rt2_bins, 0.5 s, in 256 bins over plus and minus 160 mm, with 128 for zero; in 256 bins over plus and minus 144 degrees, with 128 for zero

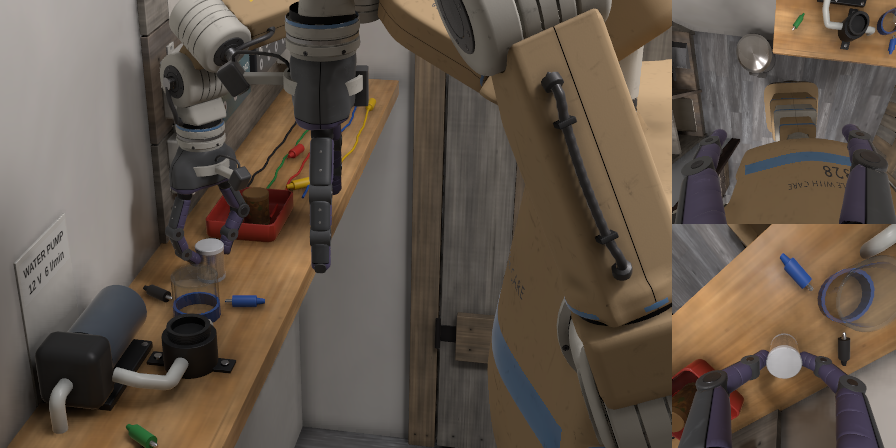R 461 -339 40, 0 0 -100, 72 69 0, 29, tips 0 -23 145, 0 23 146. L 277 59 285, 0 0 -100, 0 -100 0, 126, tips 0 75 146, 0 -74 147. Base. Camera 210 928 707, 6 -89 -44, -100 -6 -1

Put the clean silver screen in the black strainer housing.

0 128 141 167 128 128 137 227 128 128 128 128 128 128 128 128 128 128 128 128 0 128 128 128 128 128 128 128 128 128
